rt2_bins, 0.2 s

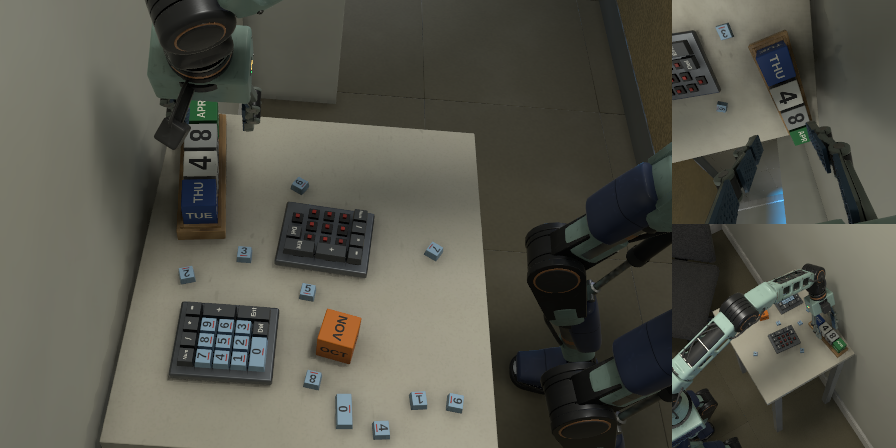R 678 -5 118, 2 -41 -91, 100 1 2, 64. Camera 564 632 800, -4 -58 -81, -100 -3 6

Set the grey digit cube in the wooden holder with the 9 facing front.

0 108 139 152 146 127 111 137
